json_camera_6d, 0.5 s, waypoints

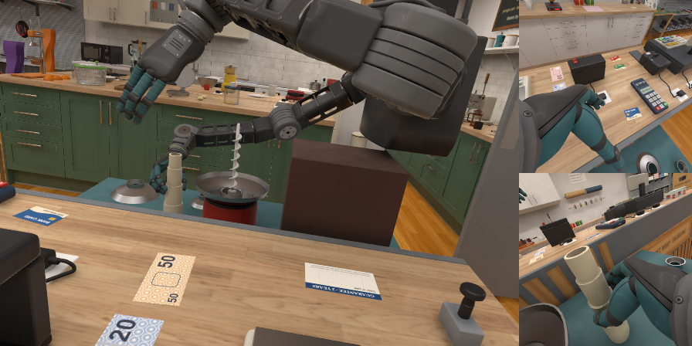R -262 44 1017, 37 84 -40, -82 9 -57, 44, tips 15 13 124, 24 72 125, 6 73 125, -10 40 65. L -209 -142 617, -51 56 65, 32 -58 75, 96, tips 15 12 123, 21 -106 124, 4 -106 125, -13 -107 122. Base. Camera 523, 12 -94 -32
{"right": {"position": [-0.262, 0.044, 1.017], "rotation": [0.442, -0.536, -0.719, -0.818, 0.088, -0.568], "gripper": 0.044, "thumb": [0.015, 0.013, 0.124], "index": [0.024, 0.072, 0.125], "middle": [0.006, 0.073, 0.125], "ring": [-0.010, 0.040, 0.065]}, "left": {"position": [-0.209, -0.142, 0.617], "rotation": [-0.799, -0.591, -0.112, 0.323, -0.579, 0.749], "gripper": 0.096, "thumb": [0.015, 0.012, 0.123], "index": [0.021, -0.106, 0.124], "middle": [0.004, -0.106, 0.125], "ring": [-0.013, -0.107, 0.122]}, "base": [0.000, 0.000, 0.000]}

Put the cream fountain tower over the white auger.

{"right": {"position": [-0.257, 0.006, 1.009], "rotation": [0.444, -0.533, -0.720, -0.821, 0.079, -0.565], "gripper": 0.027, "thumb": [0.019, 0.058, 0.109], "index": [0.021, 0.049, 0.118], "middle": [0.005, 0.051, 0.117], "ring": [-0.010, 0.040, 0.059]}, "left": {"position": [-0.209, -0.142, 0.617], "rotation": [-0.799, -0.591, -0.112, 0.323, -0.579, 0.749], "gripper": 0.096, "thumb": [0.015, 0.012, 0.123], "index": [0.021, -0.106, 0.124], "middle": [0.004, -0.106, 0.125], "ring": [-0.013, -0.107, 0.122]}, "base": [0.000, 0.000, 0.000]}
